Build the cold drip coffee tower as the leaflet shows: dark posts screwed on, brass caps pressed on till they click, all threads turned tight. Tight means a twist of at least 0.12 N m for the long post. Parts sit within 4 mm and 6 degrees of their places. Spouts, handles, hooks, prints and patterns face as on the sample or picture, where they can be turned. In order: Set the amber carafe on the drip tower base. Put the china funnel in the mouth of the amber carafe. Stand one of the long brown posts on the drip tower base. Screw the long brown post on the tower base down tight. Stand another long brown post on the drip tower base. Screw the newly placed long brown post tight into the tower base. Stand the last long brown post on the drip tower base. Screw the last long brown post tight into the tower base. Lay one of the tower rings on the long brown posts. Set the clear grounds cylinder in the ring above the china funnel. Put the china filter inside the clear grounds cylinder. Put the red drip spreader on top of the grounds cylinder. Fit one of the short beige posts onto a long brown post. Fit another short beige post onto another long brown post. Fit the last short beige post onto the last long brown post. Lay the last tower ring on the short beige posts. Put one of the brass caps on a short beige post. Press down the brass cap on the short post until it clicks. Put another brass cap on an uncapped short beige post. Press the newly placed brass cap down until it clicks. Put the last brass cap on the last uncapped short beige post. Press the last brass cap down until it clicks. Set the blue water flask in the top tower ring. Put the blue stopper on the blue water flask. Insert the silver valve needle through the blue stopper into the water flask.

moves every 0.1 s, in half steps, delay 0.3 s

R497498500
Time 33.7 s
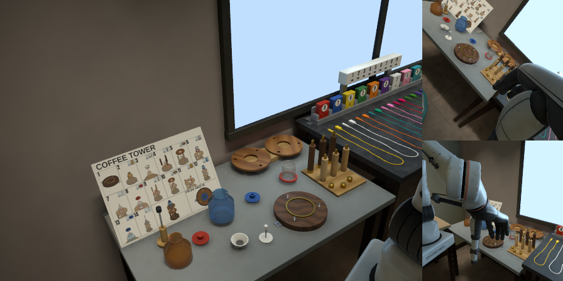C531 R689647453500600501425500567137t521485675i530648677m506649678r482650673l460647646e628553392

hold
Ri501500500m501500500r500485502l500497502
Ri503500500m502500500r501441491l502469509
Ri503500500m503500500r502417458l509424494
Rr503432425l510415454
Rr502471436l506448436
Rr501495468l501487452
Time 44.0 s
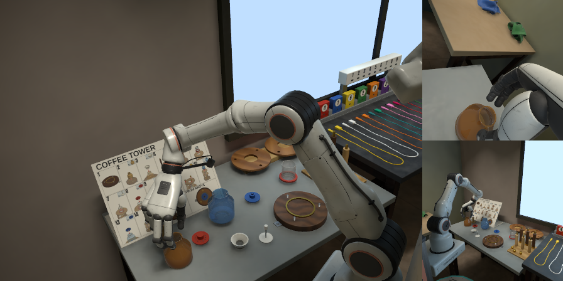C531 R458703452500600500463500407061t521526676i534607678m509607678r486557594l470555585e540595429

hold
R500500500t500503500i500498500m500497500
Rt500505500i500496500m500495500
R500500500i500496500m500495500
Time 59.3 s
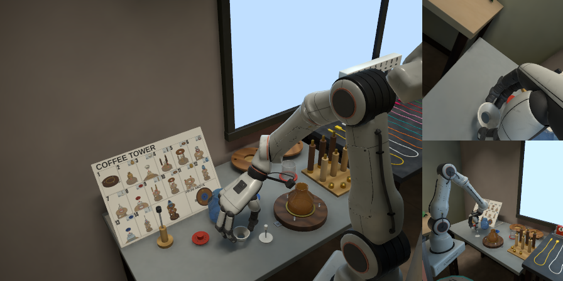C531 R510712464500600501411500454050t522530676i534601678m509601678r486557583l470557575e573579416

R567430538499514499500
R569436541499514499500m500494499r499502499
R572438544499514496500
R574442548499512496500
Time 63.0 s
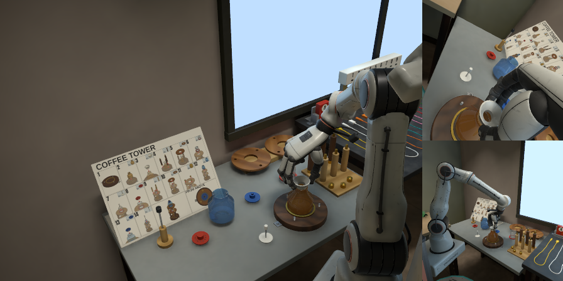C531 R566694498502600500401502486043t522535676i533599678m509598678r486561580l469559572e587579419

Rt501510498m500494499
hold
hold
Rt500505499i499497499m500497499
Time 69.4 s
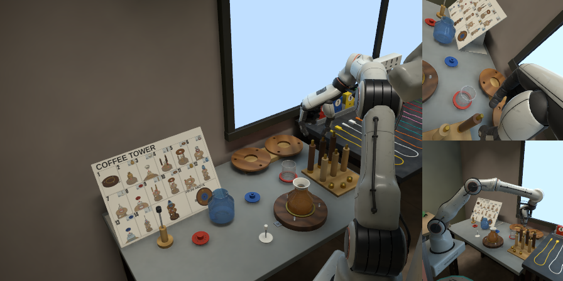C531 R590680556500600499402500521024t521534676i522597678m509562605r485557594l470555585e599600455

R493532490
R493540490
R497544494
R500542497
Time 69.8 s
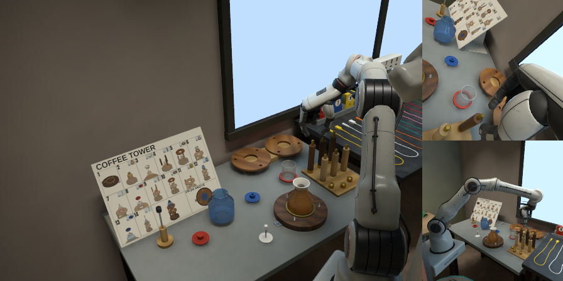C531 R589681556500600500402500521021t521536676i522595678m509562605r486557593l470556584e599600455

R500536497
R500518497
R499502499
hold
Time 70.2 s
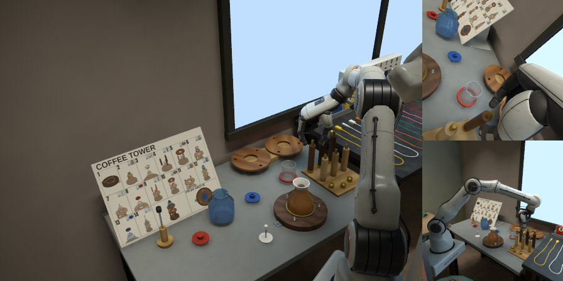C531 R589691555500600500402500521022t521536677i521597678m509562606r486557594l470556585e599601456

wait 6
Rt500507500i500494500
R500498497
Rt500506500i500494500
R500498497t500505500i501494500
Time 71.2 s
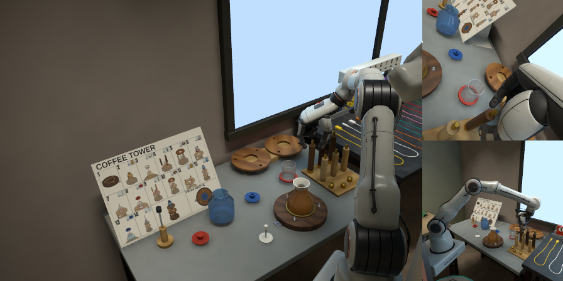C531 R589694555500600500402500521022t521536677i521597678m509562606r486557594l470556585e599601456

Rt500505500i501494500
Rt500505500i501493500
Rt500504499i500495499m499500499
Rt501510497i501491497m500500496r500501497l501500497
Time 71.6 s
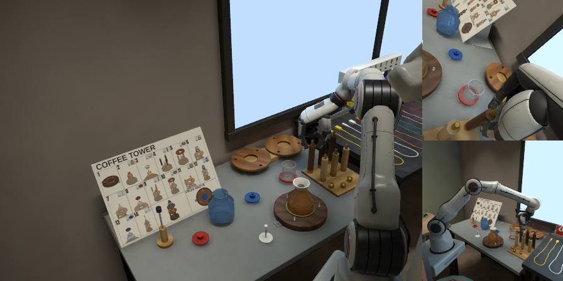C531 R589694555500600500402500521011t522544677i522589679m509562606r486557594l470556585e599601456

Rt501515495i502486495m500499495r500500496l501501496
Rt501516495i502485495m500500495r500500496
Rt501517495i502484495m500500495r499500496l501501496
Rm500500496r499500496
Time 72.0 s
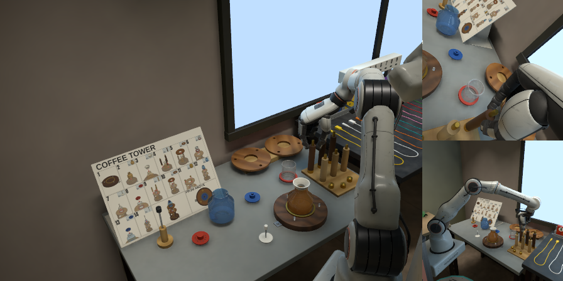C531 R589693555500600500402500521008t521545677i522587679m509562604r486557593l470556584e599601456

Rm500500496r500501496l500501497
Rt502517495m500500496r500501496l500501497
hold
Rm500500496r500501496l500501497
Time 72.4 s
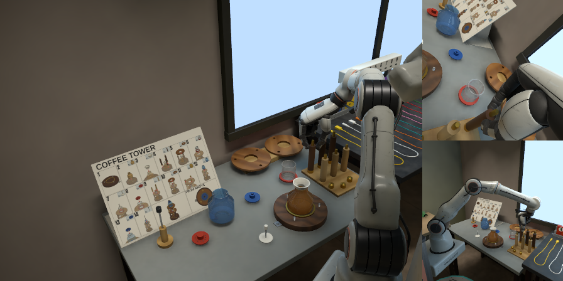C531 R589694555500600500402500521007t521546677i522586678m509562598r486557587l470557579e599601456

hold
Rm500501496r499501497l500501497
hold
Rm500501497r499502498
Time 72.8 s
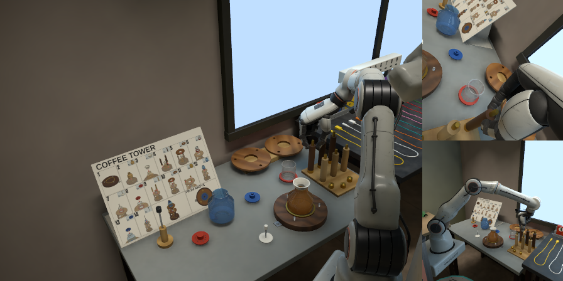C531 R589694555500600500402500521007t521546677i522586678m509562594r486558583l469558575e599601456

hold
hold
R500472497
R497446494500498500500
